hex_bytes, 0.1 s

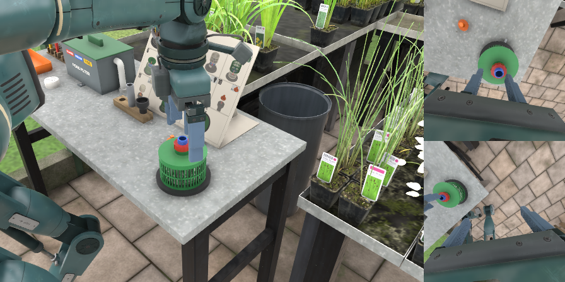R -35 332 486, 0 100 0, 32 0 -95, 110. L -64 471 722, 0 100 0, 74 0 -67, 48. Base. Camera 1409, 1 58 81, 100 -2 0

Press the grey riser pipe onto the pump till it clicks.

80080080080080080000085C71D7887FC7FE729988800800800
